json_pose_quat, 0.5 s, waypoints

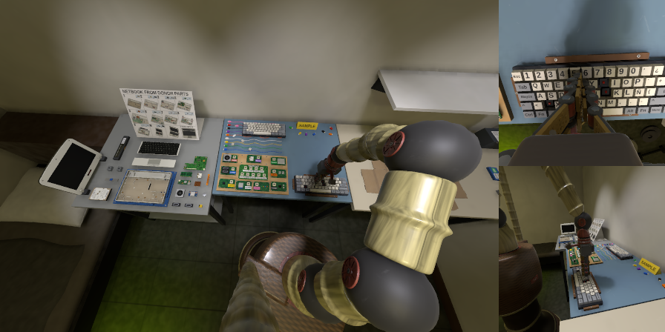R 517 43 49, 0 0 -100, 40 -92 0, 0. Base. Camera 33 221 916, 40 21 -89, 46 -89 0
{"arm": {"position": [0.517, 0.043, 0.049], "rotation": [0.001, 0.979, 0.205, -0.002], "gripper": 0.000}, "base": [0.000, 0.000, 0.000]}

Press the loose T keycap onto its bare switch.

{"arm": {"position": [0.517, 0.043, 0.037], "rotation": [0.000, 0.979, 0.205, -0.001]}}
